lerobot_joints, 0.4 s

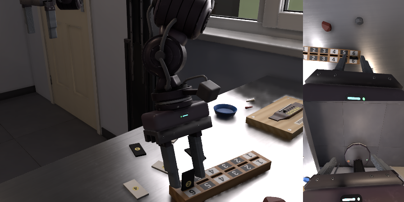R joints 7 -6 -42 106 0 -115 42, 373 47 220, 0 0 -100, 0 -100 0, 110. L joints 24 57 -36 53 -49 -33 133, 446 619 44, 9 33 -94, 96 -28 0, 43. Torso joints 885. Camera 808 869 365, -68 -62 -38, -67 74 -1
{"right_j1.pos": 7.0, "right_j2.pos": -6.2, "right_j3.pos": -41.6, "right_j4.pos": 106.1, "right_j5.pos": 0.1, "right_j6.pos": -115.3, "right_j7.pos": 41.9, "right_grip.pos": 100, "left_j1.pos": 23.8, "left_j2.pos": 57.2, "left_j3.pos": -36.4, "left_j4.pos": 52.5, "left_j5.pos": -49.4, "left_j6.pos": -32.7, "left_j7.pos": 132.5, "left_grip.pos": 39, "t1.pos": 885.2}

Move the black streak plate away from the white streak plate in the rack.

{"right_j1.pos": 7.0, "right_j2.pos": -6.2, "right_j3.pos": -41.6, "right_j4.pos": 106.1, "right_j5.pos": 0.1, "right_j6.pos": -115.3, "right_j7.pos": 41.9, "right_grip.pos": 100, "left_j1.pos": 23.8, "left_j2.pos": 57.2, "left_j3.pos": -36.4, "left_j4.pos": 52.5, "left_j5.pos": -49.4, "left_j6.pos": -32.7, "left_j7.pos": 132.5, "left_grip.pos": 12, "t1.pos": 885.2}
